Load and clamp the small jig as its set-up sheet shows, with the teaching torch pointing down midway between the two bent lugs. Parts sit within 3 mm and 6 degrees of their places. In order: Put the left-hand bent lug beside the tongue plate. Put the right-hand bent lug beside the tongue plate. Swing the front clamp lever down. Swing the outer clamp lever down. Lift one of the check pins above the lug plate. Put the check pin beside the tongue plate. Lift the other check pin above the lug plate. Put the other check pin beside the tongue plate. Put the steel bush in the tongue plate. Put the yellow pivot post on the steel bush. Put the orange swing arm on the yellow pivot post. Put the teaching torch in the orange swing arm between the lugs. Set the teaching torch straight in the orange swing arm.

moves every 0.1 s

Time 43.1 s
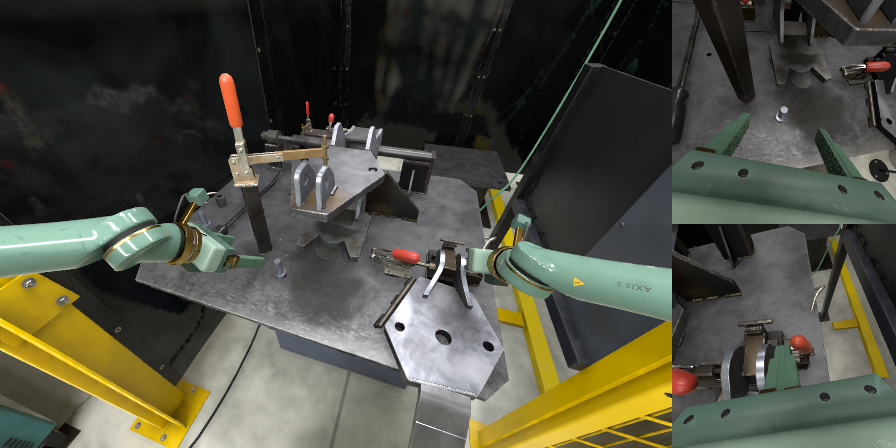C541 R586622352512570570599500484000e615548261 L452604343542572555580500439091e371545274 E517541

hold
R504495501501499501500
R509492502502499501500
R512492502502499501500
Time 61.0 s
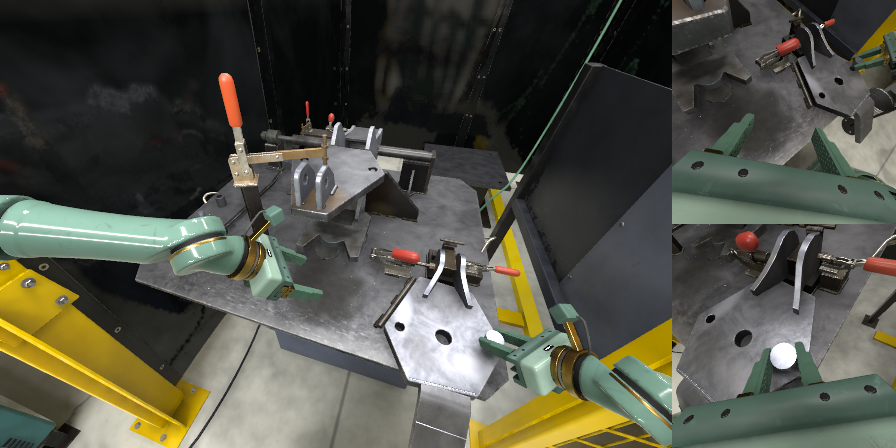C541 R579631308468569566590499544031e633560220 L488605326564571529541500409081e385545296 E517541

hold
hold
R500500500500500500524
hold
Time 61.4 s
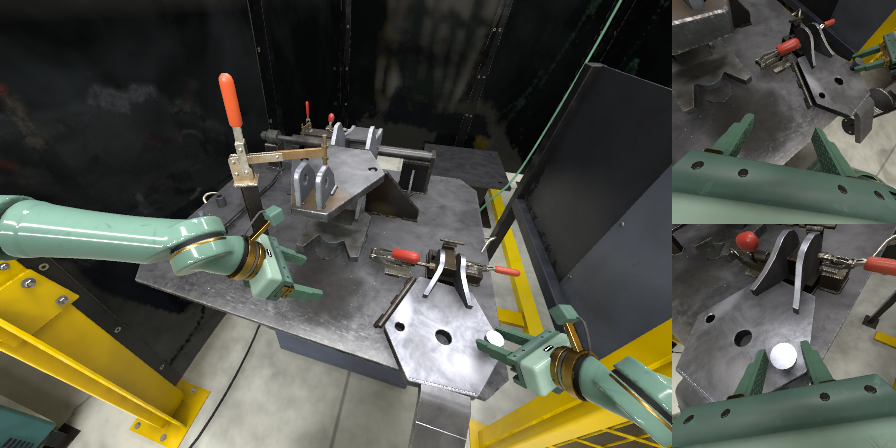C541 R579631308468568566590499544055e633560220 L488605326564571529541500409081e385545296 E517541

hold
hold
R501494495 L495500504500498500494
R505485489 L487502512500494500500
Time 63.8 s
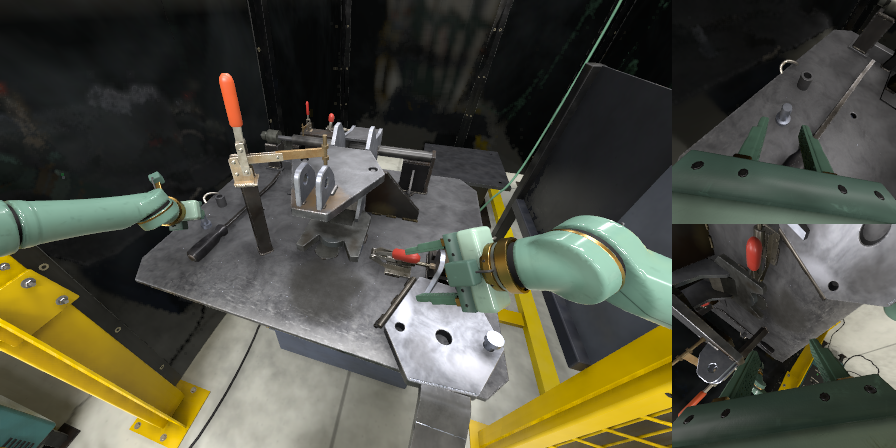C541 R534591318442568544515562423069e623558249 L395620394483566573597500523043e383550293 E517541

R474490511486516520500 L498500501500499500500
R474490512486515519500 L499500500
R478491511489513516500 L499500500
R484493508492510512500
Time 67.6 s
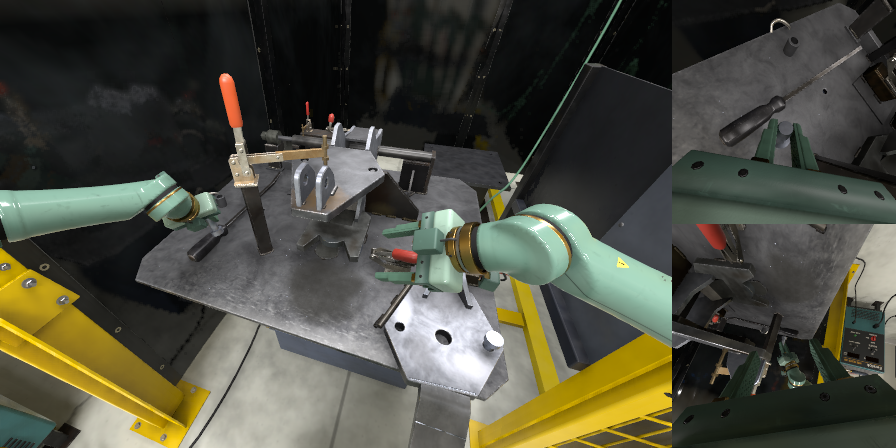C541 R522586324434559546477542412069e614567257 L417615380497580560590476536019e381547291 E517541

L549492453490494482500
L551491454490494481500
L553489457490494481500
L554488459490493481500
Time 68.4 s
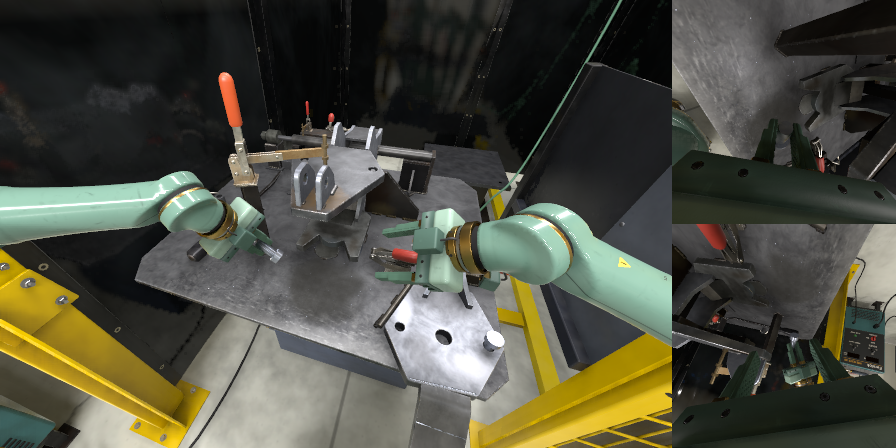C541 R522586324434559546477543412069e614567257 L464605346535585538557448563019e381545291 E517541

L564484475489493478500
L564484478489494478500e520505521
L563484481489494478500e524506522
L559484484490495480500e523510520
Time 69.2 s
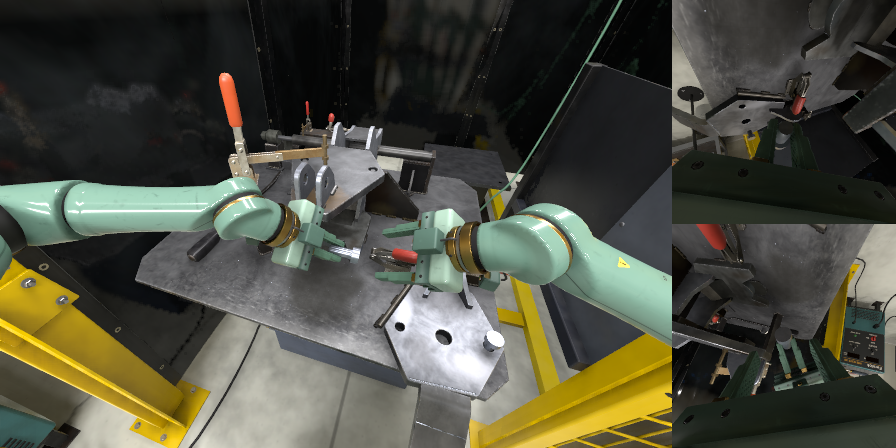C541 R522586324434559546477542412069e614567256 L502595335566570527524446581019e396551305 E517541

hold
L501499499
hold
hold
hold
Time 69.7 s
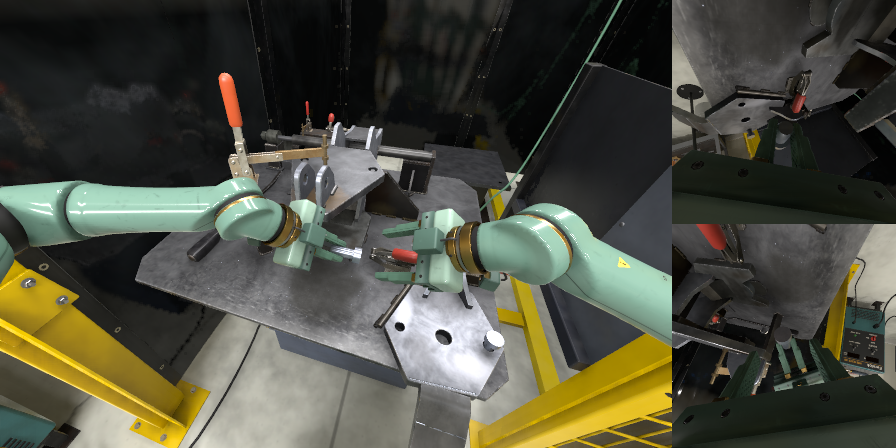C541 R522586324434559546477542412069e614567256 L503595335566570527523446581019e396551305 E517541

R493505505499500501500
R486511510
R484514512500500501500
R485513511
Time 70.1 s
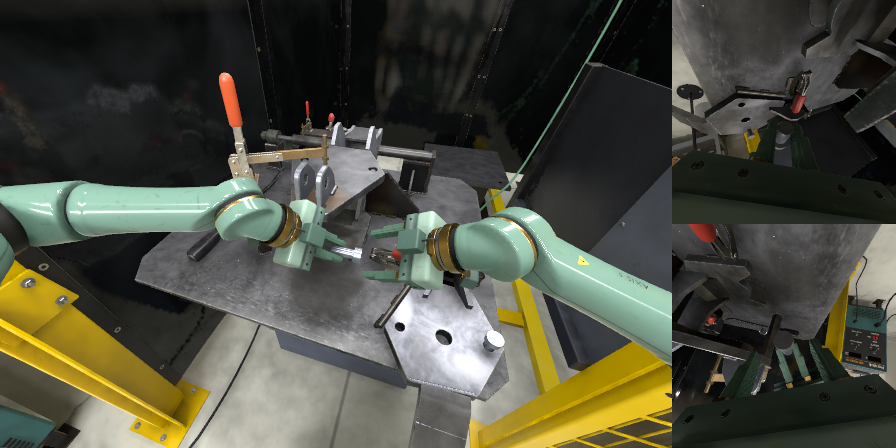C541 R517591329433559545477541412069e610570260 L503596335566570527523446581019e396551305 E517541

R486512510
R486511509e488503509
R487510508
R489509506
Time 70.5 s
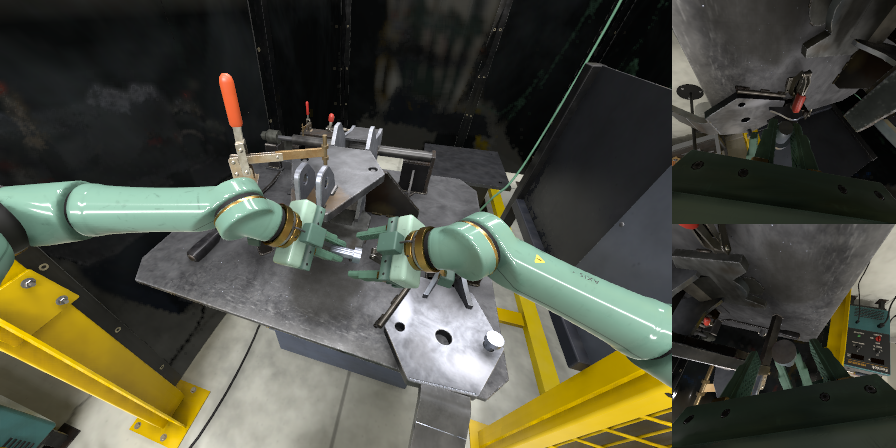C541 R511596333433559545477541412069e604572264 L503596335566570527523446581019e396551305 E517541

R494505503
hold
hold
R500499499500500500460
R500500500500500500460
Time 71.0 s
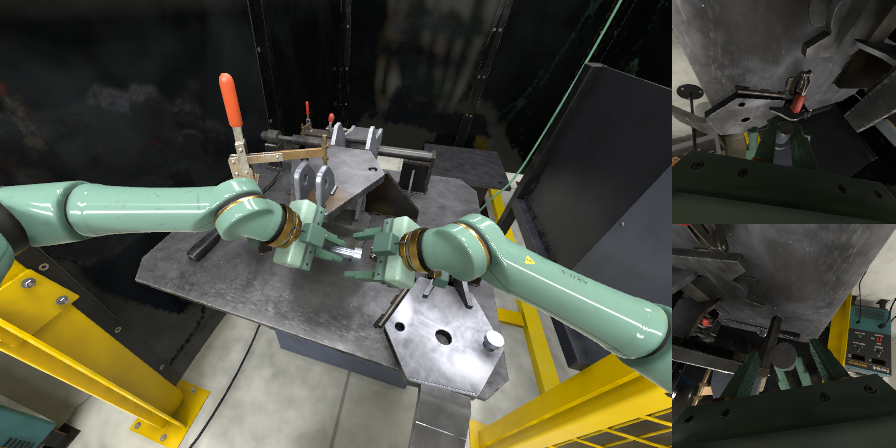C541 R510597333433559545477541412064e602573265 L503596335566570527523446581019e396551305 E517541

R500500500500500500460
R500499499500500500467
hold
hold
hold
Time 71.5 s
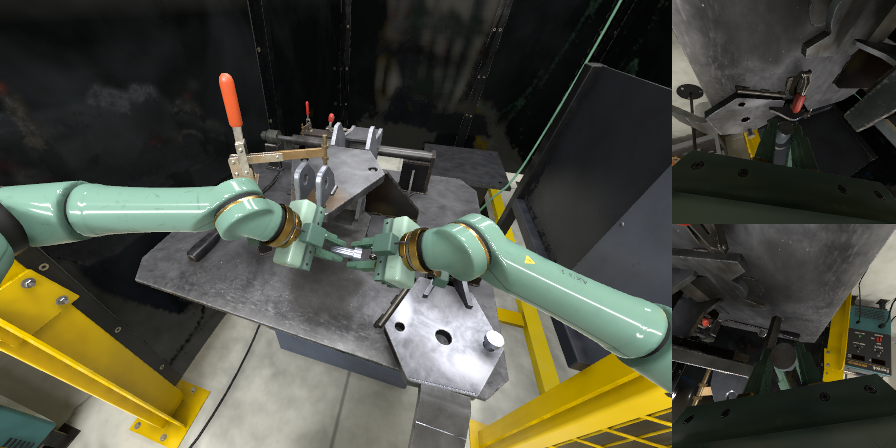C541 R510597333433559545477541412031e602573265 L503595335567570527523446581019e396551305 E517541

L500500500500500500531
hold
L500499499
hold
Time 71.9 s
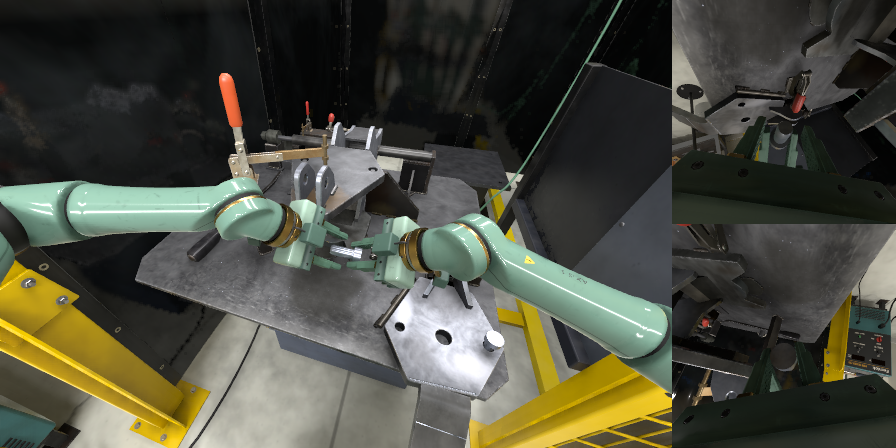C541 R510597333433559545477541412031e602573265 L503595335567570527523446581050e396551305 E517541

R504495497 L495495497
R511490493 L487487494
R514488490503498498500 L481480491501501500500
R514491489506494494500 L479478490503502501500
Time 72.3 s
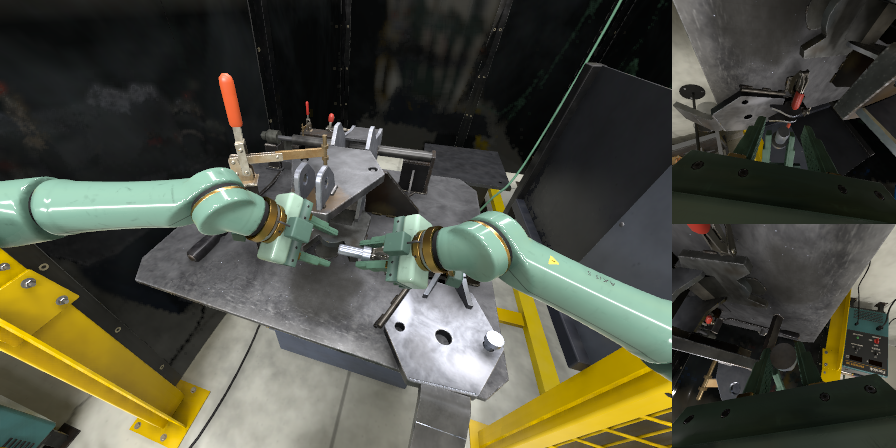C541 R514594330433559546480545413031e606571263 L497589332567569528524445580050e391549302 E517541

R512497490510490491500 L481483492506507503500
R511501492513486489500 L485492493511512505500
R510504493515484487500 L490499494515516507506
R508505494516484486500 L493503496517519508500
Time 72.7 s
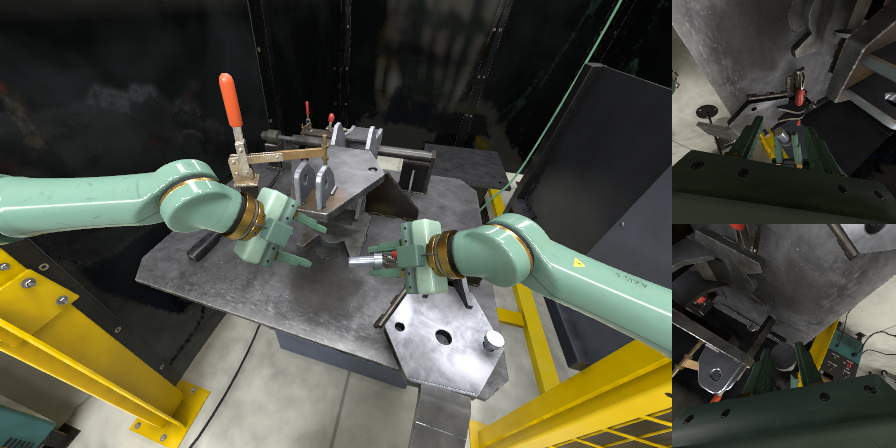C541 R519595327435562544507563423031e611566260 L491587329566570527543435562056e385546296 E517541

R508506494516484485500 L495506497518520508505
R507507495516483485500 L496507497519520508500
R507507495515483486500e506487499 L497507497519520508504
R507507495516484486500e506487499 L498507498518520508500
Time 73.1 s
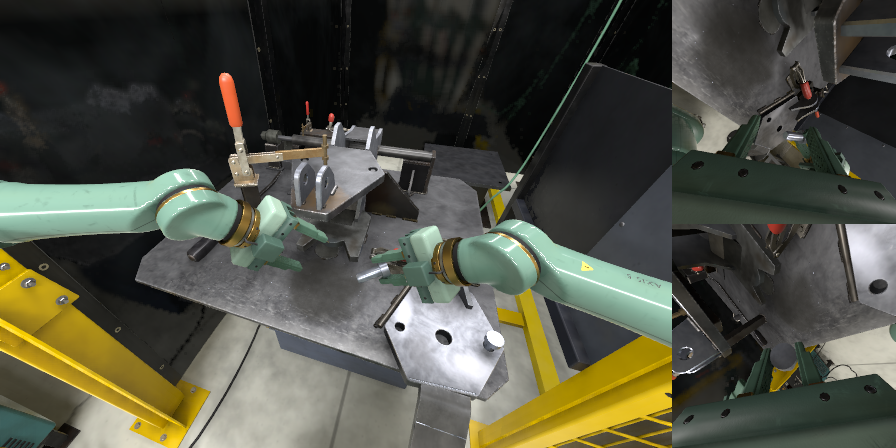C541 R522598325438565543540574446031e614562259 L489590328566570527566429525065e384545295 E517541

R507506495516484486500 L498508499518520508503e500497500
R508507495516483486500 L498508499519520508500e500496500
R508506495516483486500 L499508498519520508503
R507507495515483486500 L499509498518519508500
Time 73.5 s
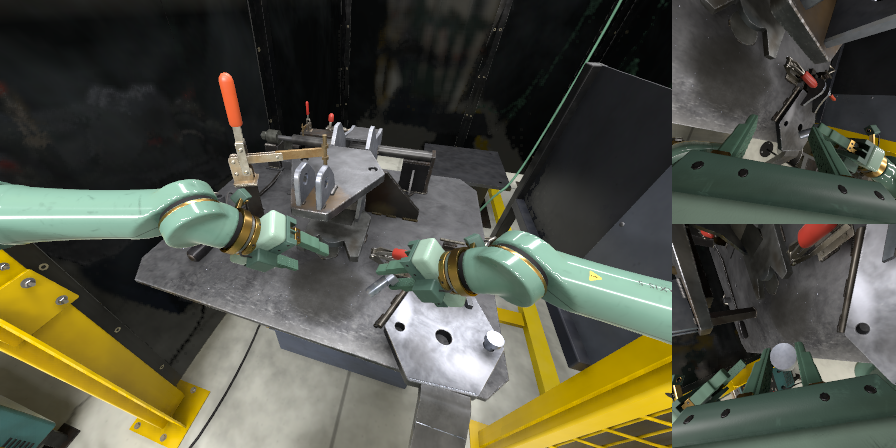C541 R525601323441568545566572478031e616557258 L489593328565571527575436484071e384544295 E517541

R507506495515483486500 L499509498518519508504
R507506496516483486500 L499509499518520508500
R508506496516483486500 L499509499518520508503
R507506495515483486500 L499509498519520507500
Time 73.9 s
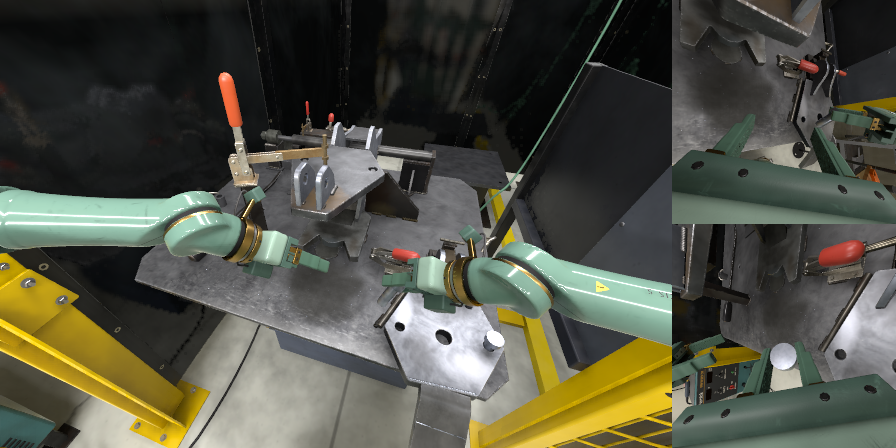C541 R528604321444569546581556514031e617554257 L488598328565571527571456446078e384545295 E517541

R507506495515483487500 L499509498519520507500
R507506496516483487500e502491498 L499509498519519508500
R508506496516483486500 L500509498518519508500
R507507496515483486500 L499510498518519508500
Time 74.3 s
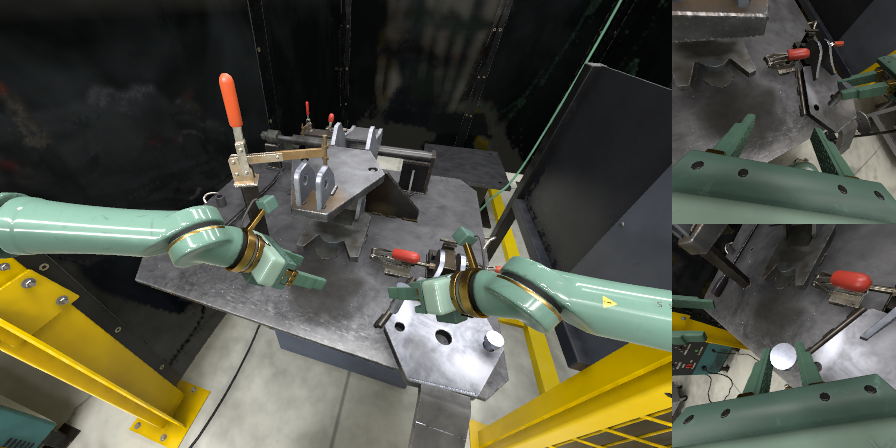C541 R531608320447569549583531546031e619550256 L488602327565571528554483418078e384546295 E517541

R507509496515483487500 L499509499515516507503e502497503
R507511496515484487500 L499506499510512505500
R506514496513486489500 L500503499506507503500
R504517496509490491500 L500501499503503501500
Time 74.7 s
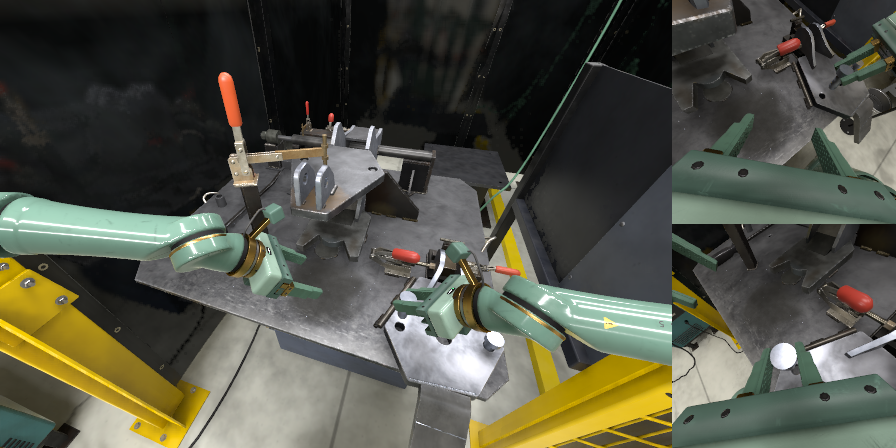C541 R534614318448568551573505568031e620550255 L488605327565571528541499409081e385544296 E517541

R503520498506494495500e498509500 L500501499501501500500
R501519499
R500515499 L500500500500500500500
R500507499
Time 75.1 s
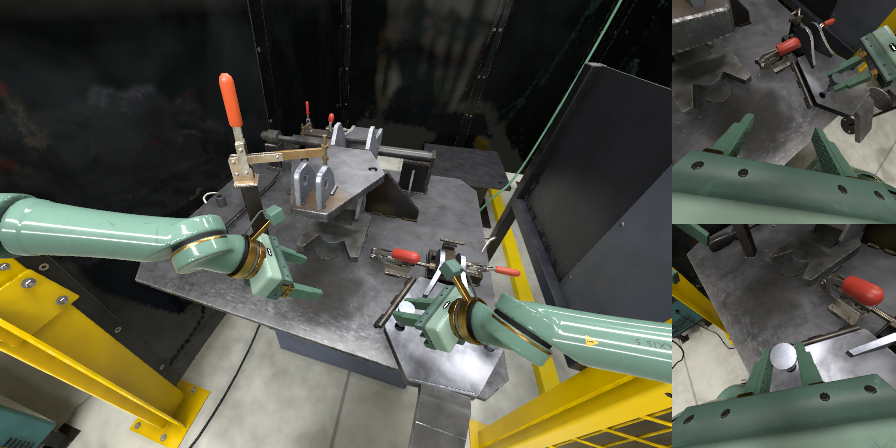C541 R534621318448568552571500571031e619555255 L488605327565571528540499409081e385545296 E517541

R500502499
hold
R500500500500500499500
hold
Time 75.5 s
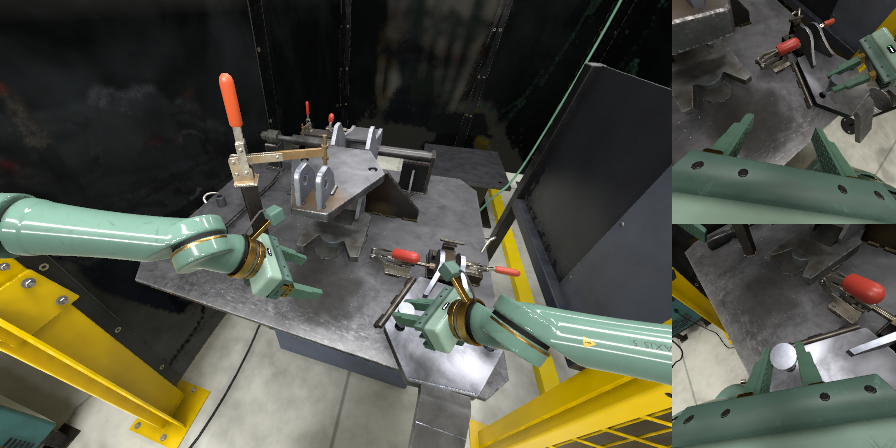C541 R534622318448568552571500571031e619556255 L488605327565571528540499409081e385545296 E517541

hold
hold
R500500499
R500502500
R499504500
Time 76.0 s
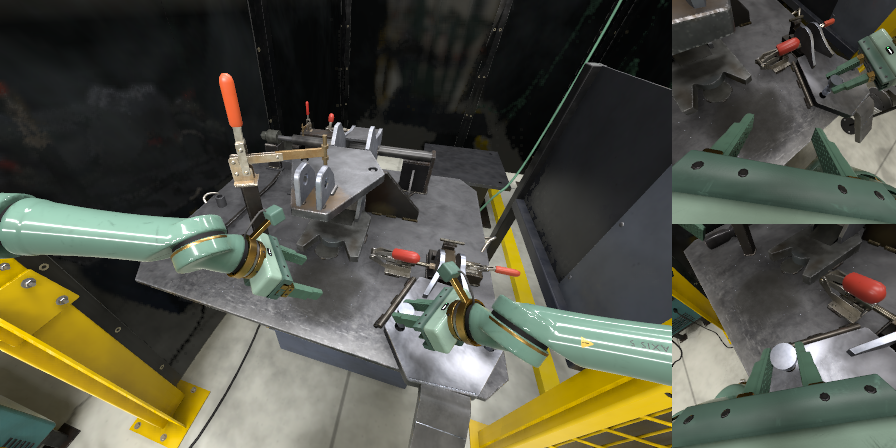C541 R534623318448568552571500571031e619556255 L488605327565571528540499409081e385545296 E517541

R499504500500499500500
R500504500
R501505500
R500505499
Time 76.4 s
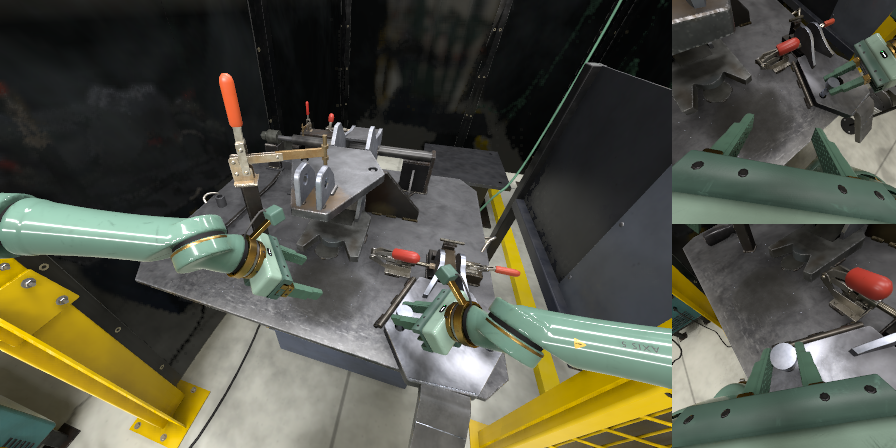C541 R534625318448569551570500571031e618557255 L488605327565571528540499409081e385545296 E517541

R500504499
R500504500
R500505500
R500505499
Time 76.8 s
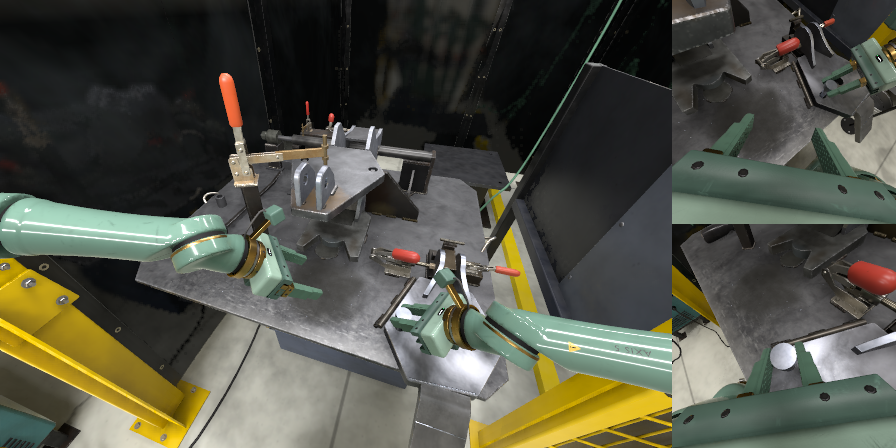C541 R534628318448569551570500571031e618559255 L488605327565571528540499409081e385545296 E517541

R500504499
R500504499
R500504499
R500505500
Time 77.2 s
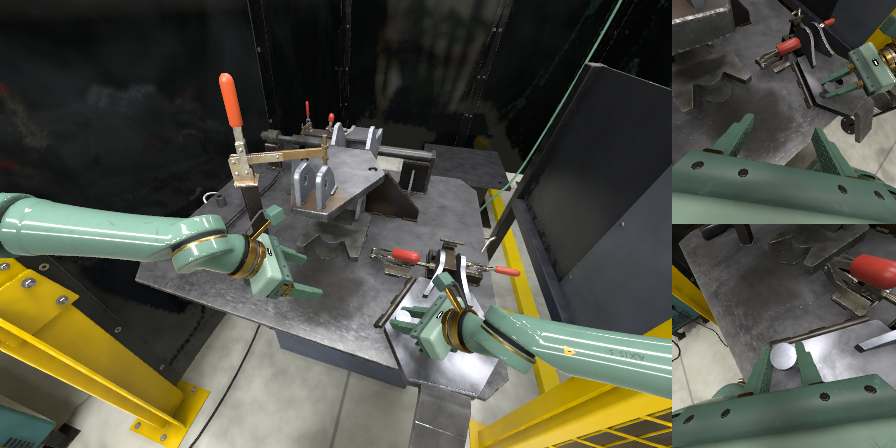C541 R534630318448568551570500571031e617561255 L488605327565571528540499409081e385545296 E517541

R500505500
R500503500
hold
hold
R500500499500500500524
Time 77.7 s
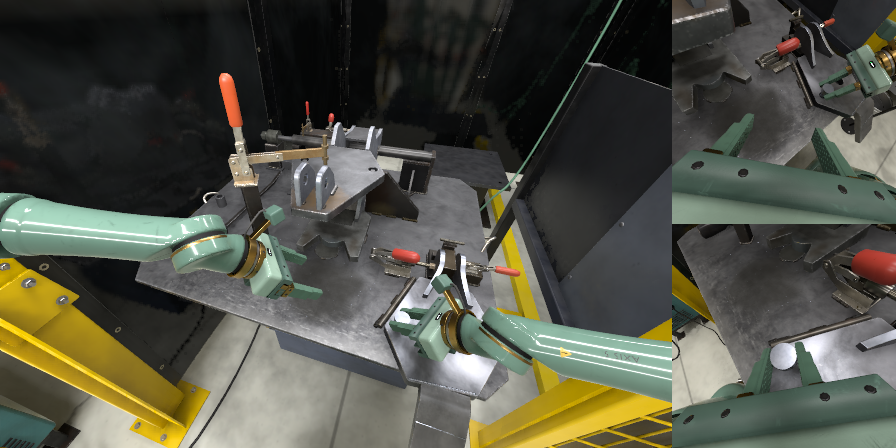C541 R534632318448569551570500571031e617562255 L488605327565571528540499409081e385545296 E517541

hold
hold
hold
R503495497 L504496500498499502489
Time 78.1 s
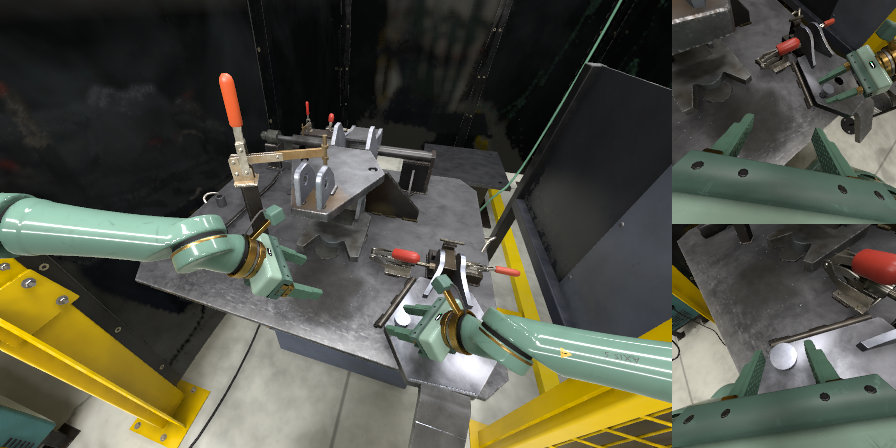C541 R534632318448568551570500571055e617563255 L488605327565571528540499409081e385545296 E517541

R507486492e509487494 L512491502494497505500
R513477488e514479489 L521487501491494508490
R517471484e517475483 L525487498490492510500
R517467484500501500500e517472481 L524493490493489510500
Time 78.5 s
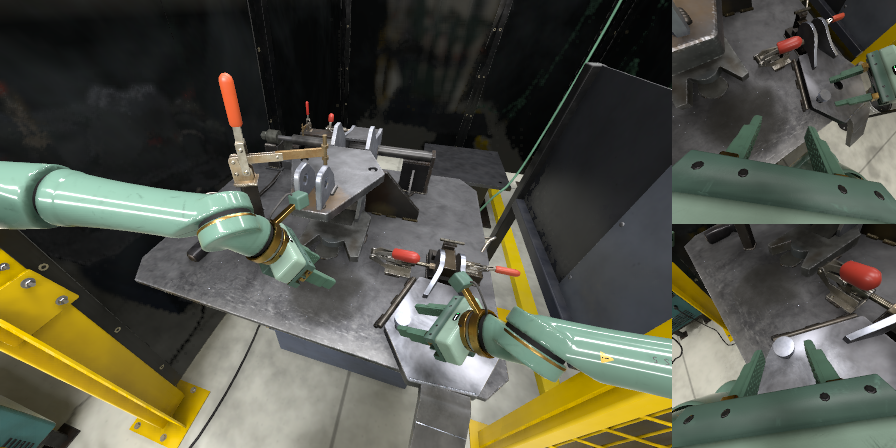C541 R539622313448568551570500571055e623555250 L496601327555580523548493413060e396539306 E517541

R515467487e514472483 L519503479498486509500
R510471494499502499505 L513508475502486507500
R504476505498503499500 L509508478504488505500
R501480512498502499500 L505506486504492502500
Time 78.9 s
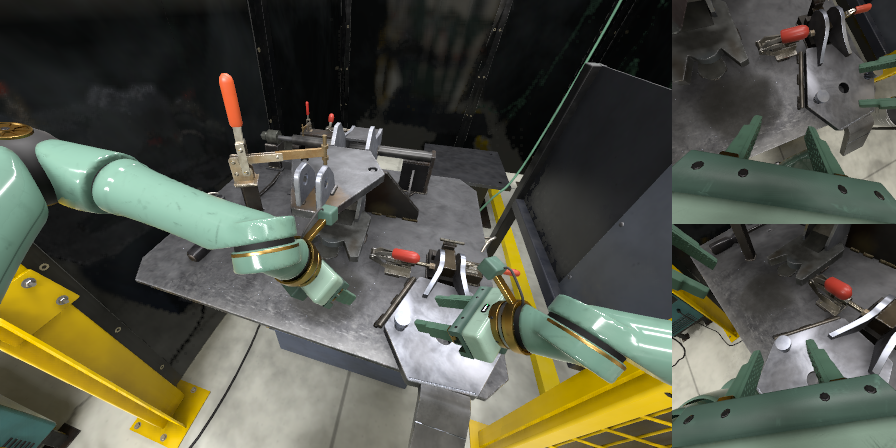C541 R544610311450569552573500569060e626545246 L502603318540586533565499424060e412538315 E517541

R501481513499501498500 L502503493
R501484509499501499500
hold
R500498501
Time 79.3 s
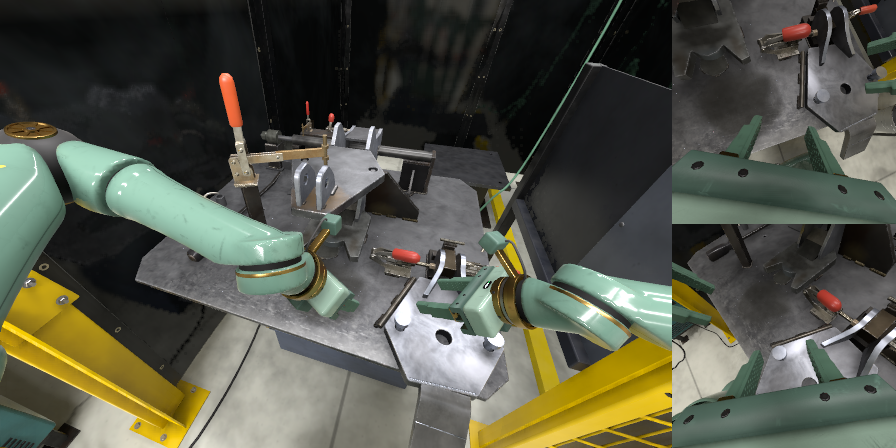C541 R544604315452571552573500568060e625539248 L503604316539585536567501426060e415538316 E517541

hold
hold
B501504500
B503515500
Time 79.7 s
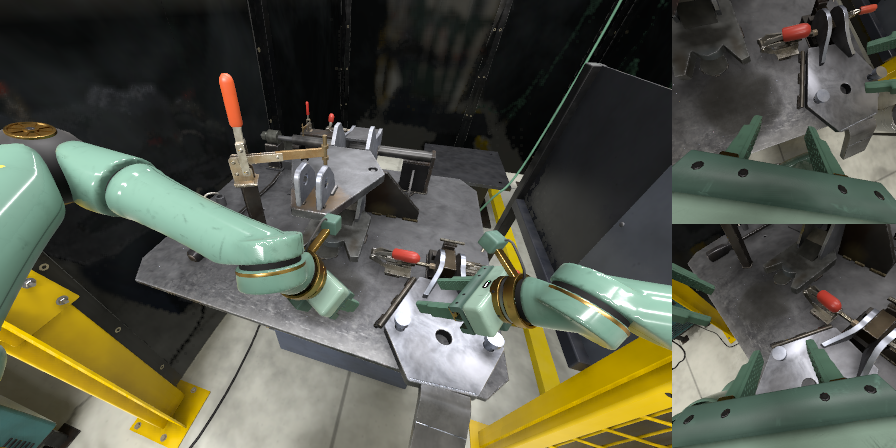C541 R544604315452571552573500568060e624539248 L503604317538585536567501426060e414538316 E517541

B506529501
B508541501
B510550501
B511554501
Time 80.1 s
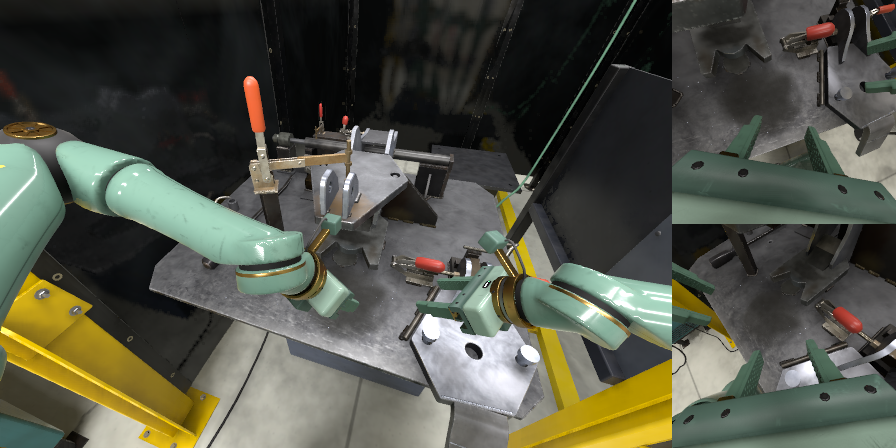C541 R544604315452571552573500568060e625539248 L503604316538585536567501426060e415538316 E517541

B511553501
B509547501
B507534501
B504521500
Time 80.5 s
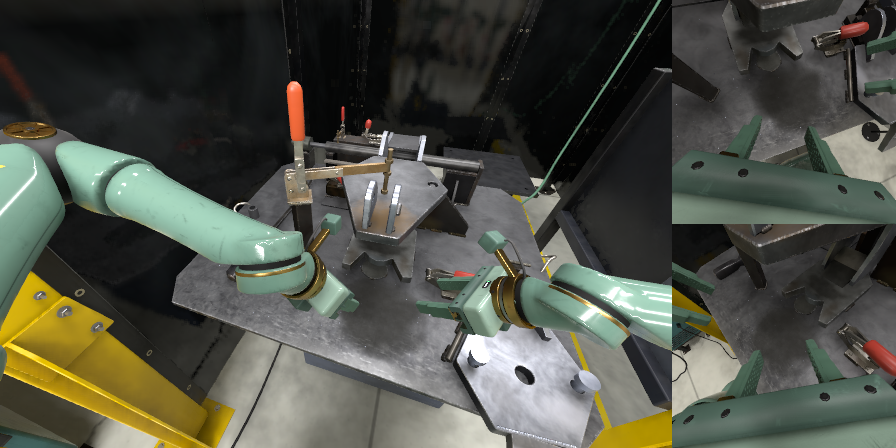C542 R544604315452571552573500568060e626539247 L503604316539585536567500426060e416538316 E517541

L502499499500500501500
hold
L501499499
hold
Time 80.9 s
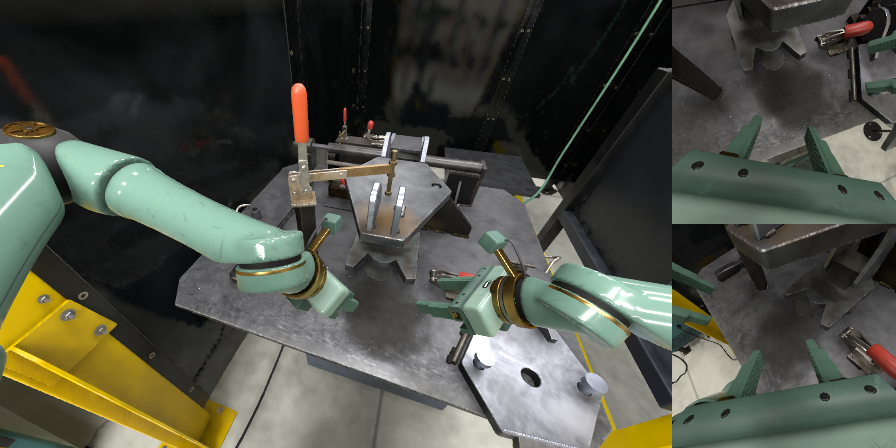C541 R544604315452571552573500568060e625539248 L503604317538585536567501426060e415538316 E517541

hold
hold
hold
R512500499500500500507 L490503506500495501500
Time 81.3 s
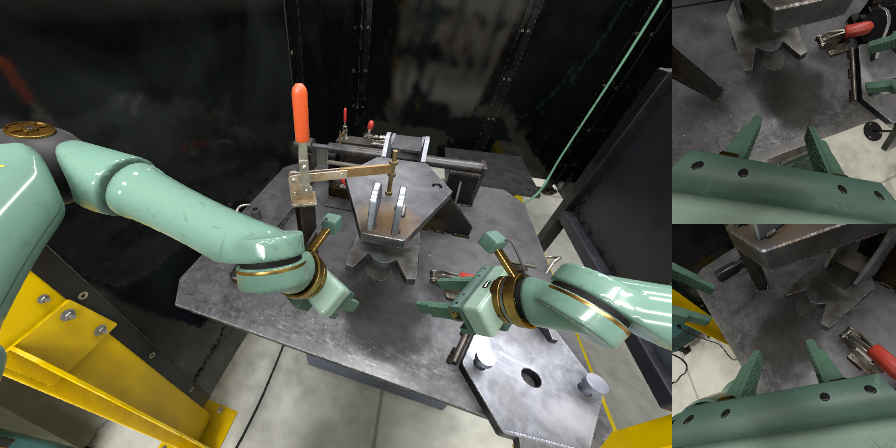C541 R544604315452571552573500568060e625539248 L503604317538585536567501426060e415538316 E517541

R526501499499500500520 L478508514500490502500
R541501499498500499500 L466512522500484503500
R552502498498500499510e513492470 L457515528501479504500
R558502493498500499500e515501462 L450517532501476505500
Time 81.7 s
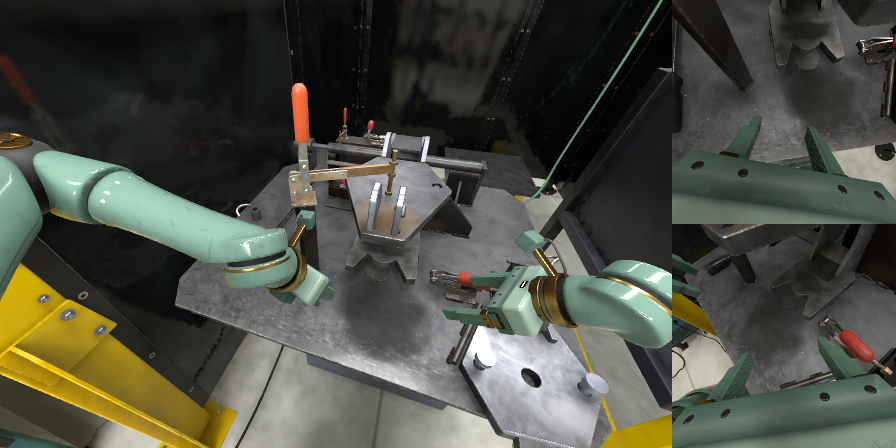C541 R561605315452572550573501568090e630535238 L489609326526587543582504443060e407541313 E517541

R558502487 L449518532501475505500
R556502480499499500500 L449518533501475505500e484504491
R553503474500498501500 L449517535501475505500e486503492
R552503469501498501500 L450515539502476504500e490504493
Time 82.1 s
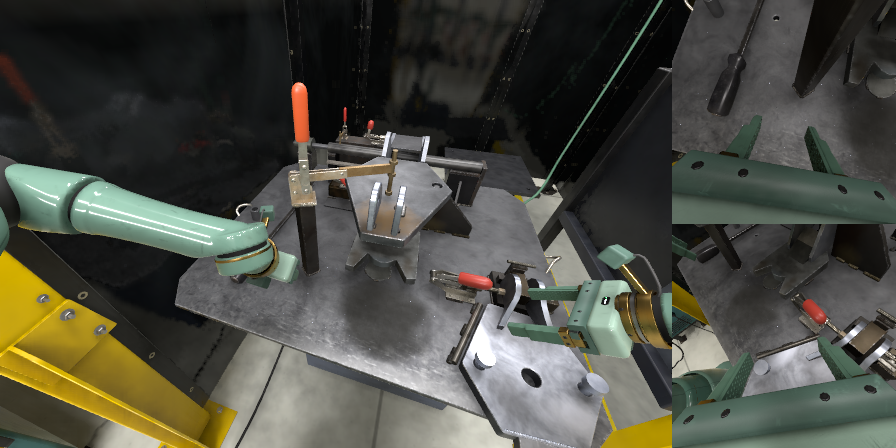C541 R586606307452572549573502569090e636540217 L467617341502587549597511477060e399543308 E517541

R549502466501498501500 L454513540503478503500
R547503462502497501500 L458510544504480502500
R546503462502497501500 L463507549505482501500
R544503463502498502500 L469504553507485499500
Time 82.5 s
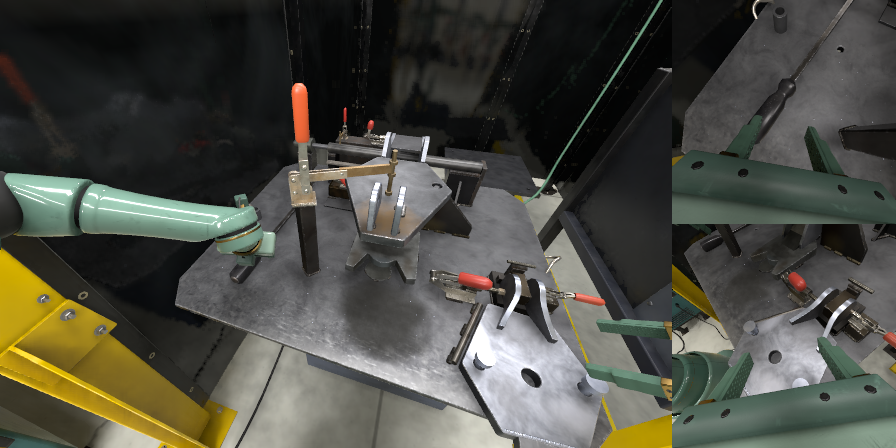C541 R607607291449570550570500571090e635544196 L448622360484585551599514508060e397545306 E517541

R540502466502498502500 L475502555508488498500
R530502473 L480498559509491497500
R519501483500498500500 L485495561511493497500e517506510
R510500492 L488495558511495496500
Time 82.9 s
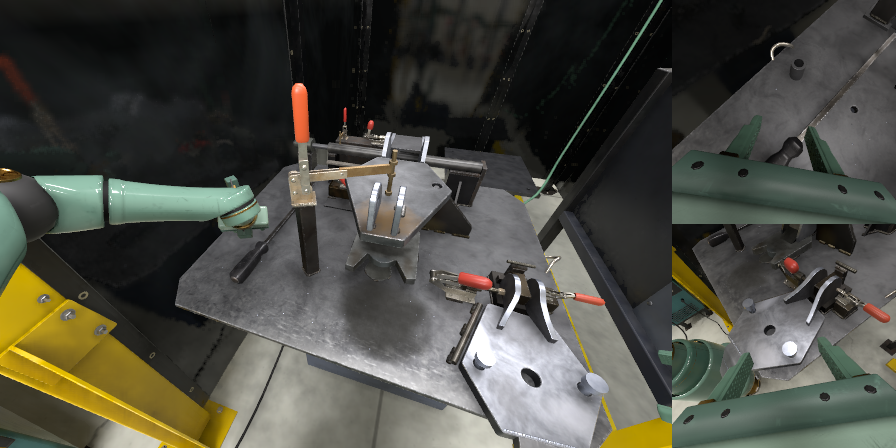C541 R621607280447567551569499573090e633546187 L438623385479579558597508525060e401549310 E517541

R504501496 L490495553510496496500
L493496539507497497500
R500500499 L496496525505498498500
L498497513
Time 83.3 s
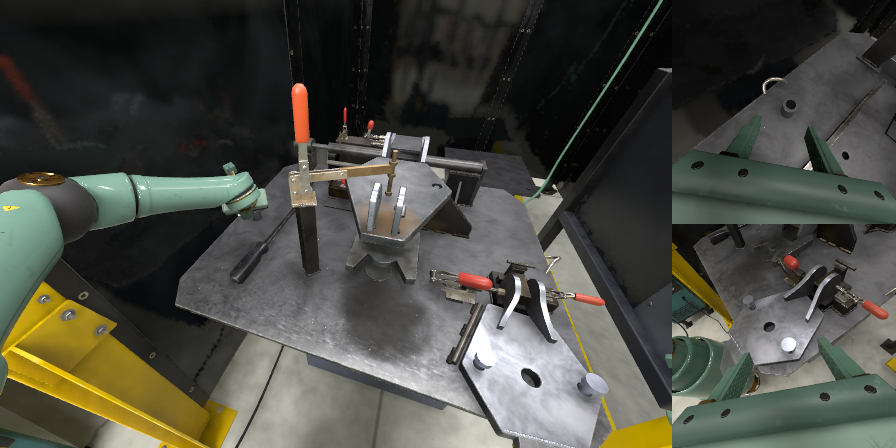C541 R622608279446568550568500573090e633546186 L434622403479573564595501531060e408553313 E517541

R500499499 L500498506502500500500
hold
L501499501
hold
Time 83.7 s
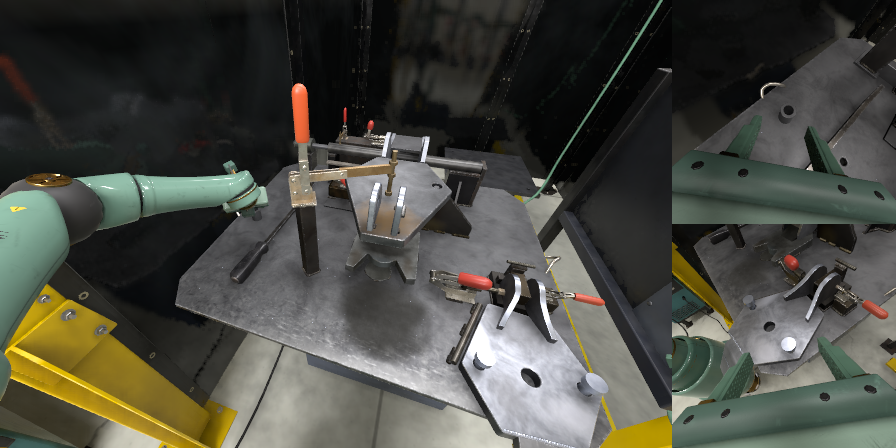C541 R622608279446568550568500573090e633546186 L434621405478572566595500531060e409553313 E517541

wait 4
R499500500
hold
hold
hold
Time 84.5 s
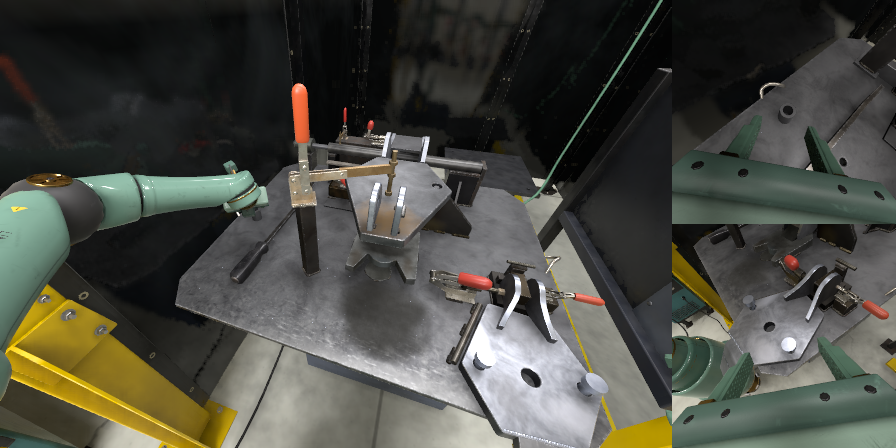C541 R622608279446568550568500573090e633546186 L434621405479572566595500531060e409553313 E517541

L500506507
L499512514
L498516517501500500500
L497516518
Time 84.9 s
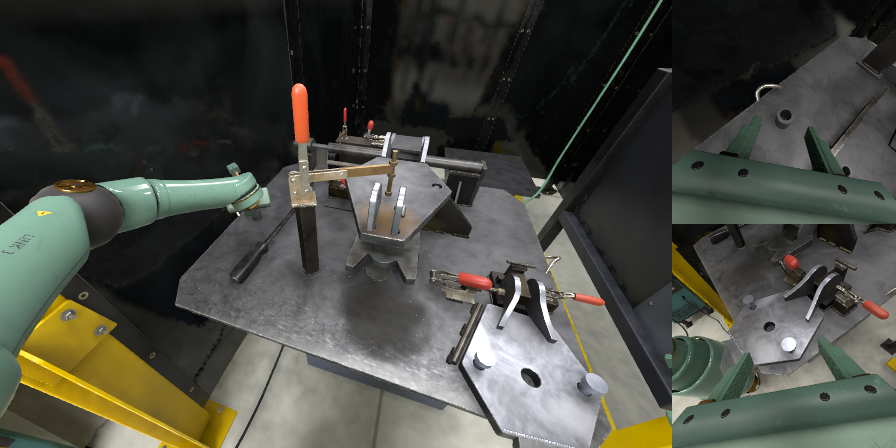C541 R622608279446568550568500573090e633546186 L434626410478572566595500531060e415557315 E517541

L497515516
L497514514
L496513512
L496511510
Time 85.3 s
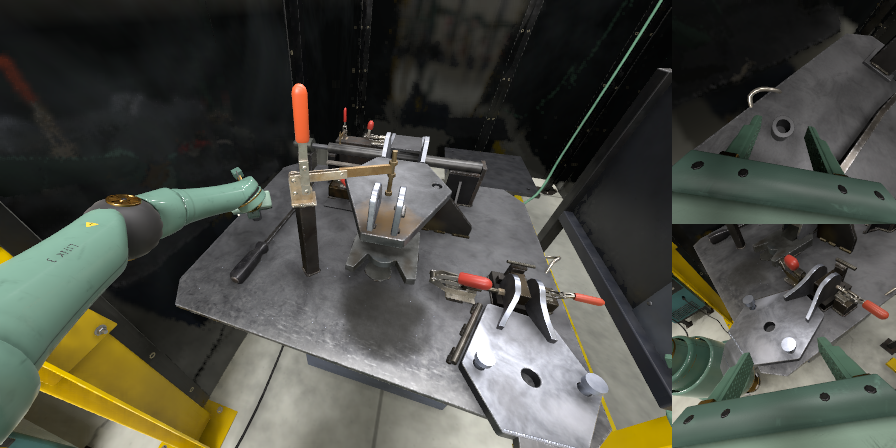C541 R622608279447568550568500573090e633546186 L432633416479572566595500531060e425564316 E517541

L498506506
L499502502
hold
L500499500500500500460
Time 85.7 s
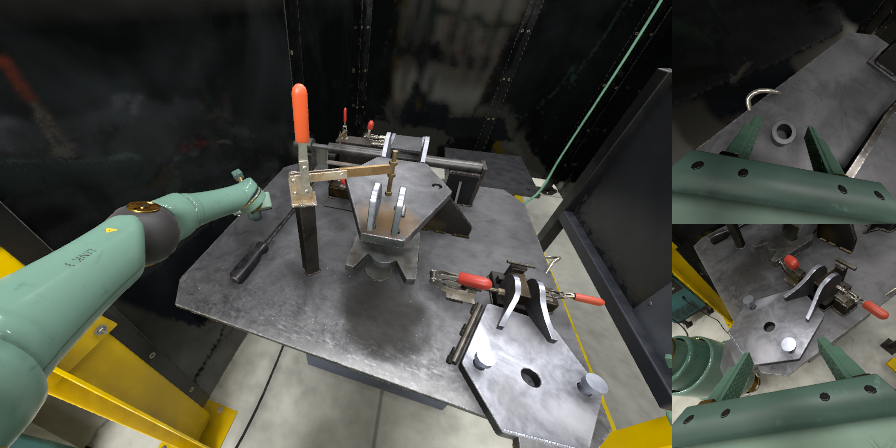C541 R622608279446568550568500573090e633546187 L432634418479572566595500531060e430566317 E517541

L500499500500500500460
L500499500500500500460
L500499499500500500469
hold
